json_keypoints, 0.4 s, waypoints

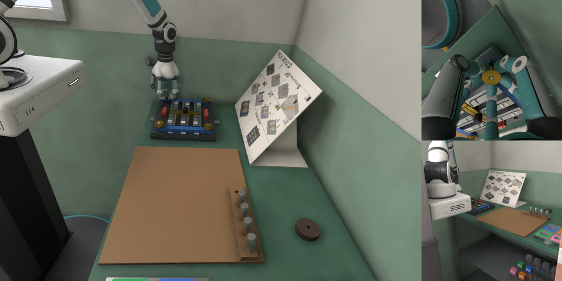R 362 435 56, 0 0 -100, 100 8 0, 24, tips 0 -20 146, 18 -6 146, 12 16 145, -12 16 145, -19 -6 145. Base. Camera 601 -517 502, -3 83 -56, 99 9 8
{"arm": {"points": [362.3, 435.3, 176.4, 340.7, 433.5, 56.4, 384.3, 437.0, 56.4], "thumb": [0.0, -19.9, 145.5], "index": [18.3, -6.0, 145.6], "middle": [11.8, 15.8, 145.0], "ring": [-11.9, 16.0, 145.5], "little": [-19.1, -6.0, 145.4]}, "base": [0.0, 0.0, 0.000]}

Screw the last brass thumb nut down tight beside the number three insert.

{"arm": {"points": [362.5, 435.0, 177.6, 340.5, 431.3, 57.6, 384.6, 438.3, 57.6], "thumb": [0.0, -21.0, 145.5], "index": [18.4, -6.9, 145.6], "middle": [12.9, 16.0, 145.2], "ring": [-12.0, 17.2, 145.7], "little": [-20.3, -6.0, 145.5]}, "base": [-0.6, 0.0, 0.000]}
